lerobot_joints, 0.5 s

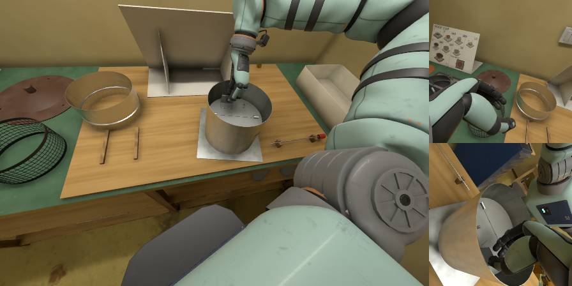R joints 120 90 -108 106 -73 106 14, 417 -295 140, 21 17 -96, -91 39 -13, 8, tips 13 28 103, 18 49 104, 3 48 104. L joints 120 111 -84 129 121 -58 103, 454 232 284, 11 -74 -66, -93 -31 20, 27, tips 12 -20 105, 17 -59 105, 3 -59 105. Torso joints 182. Base. Head -32 49. Camera 161 -42 434, 39 -35 -85, -52 -84 11
{"right_j1.pos": 120.3, "right_j2.pos": 90.5, "right_j3.pos": -108.1, "right_j4.pos": 105.9, "right_j5.pos": -73.0, "right_j6.pos": 105.5, "right_j7.pos": 14.1, "right_grip.pos": 10, "right_thumb_x.pos": 13.1, "right_thumb_y.pos": 28.3, "right_thumb_z.pos": 103.4, "right_index_x.pos": 17.6, "right_index_y.pos": 49.3, "right_index_z.pos": 103.7, "right_middle_x.pos": 3.2, "right_middle_y.pos": 48.5, "right_middle_z.pos": 104.4, "left_j1.pos": 120.2, "left_j2.pos": 110.8, "left_j3.pos": -84.2, "left_j4.pos": 128.8, "left_j5.pos": 121.3, "left_j6.pos": -58.4, "left_j7.pos": 103.2, "left_grip.pos": 33, "left_thumb_x.pos": 12.4, "left_thumb_y.pos": -19.7, "left_thumb_z.pos": 104.8, "left_index_x.pos": 17.4, "left_index_y.pos": -59.0, "left_index_z.pos": 105.4, "left_middle_x.pos": 3.1, "left_middle_y.pos": -59.0, "left_middle_z.pos": 105.2, "t1.pos": 182.1, "forward.pos": 0.0, "left.pos": 0.0, "turn_left.pos": 0.0, "pan.pos": -32.4, "tilt.pos": 49.0}

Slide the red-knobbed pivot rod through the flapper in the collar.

{"right_j1.pos": 127.0, "right_j2.pos": 93.0, "right_j3.pos": -105.2, "right_j4.pos": 105.5, "right_j5.pos": -72.8, "right_j6.pos": 112.3, "right_j7.pos": 20.6, "right_grip.pos": 16, "right_thumb_x.pos": 13.1, "right_thumb_y.pos": 26.7, "right_thumb_z.pos": 104.4, "right_index_x.pos": 17.6, "right_index_y.pos": 51.2, "right_index_z.pos": 105.2, "right_middle_x.pos": 3.2, "right_middle_y.pos": 52.3, "right_middle_z.pos": 105.4, "left_j1.pos": 120.2, "left_j2.pos": 110.8, "left_j3.pos": -84.2, "left_j4.pos": 128.8, "left_j5.pos": 121.2, "left_j6.pos": -58.4, "left_j7.pos": 103.2, "left_grip.pos": 33, "left_thumb_x.pos": 12.4, "left_thumb_y.pos": -19.8, "left_thumb_z.pos": 104.8, "left_index_x.pos": 17.3, "left_index_y.pos": -59.5, "left_index_z.pos": 104.7, "left_middle_x.pos": 3.1, "left_middle_y.pos": -59.1, "left_middle_z.pos": 105.1, "t1.pos": 182.3, "forward.pos": 0.0, "left.pos": 0.1, "turn_left.pos": 0.0, "pan.pos": -32.3, "tilt.pos": 49.0}
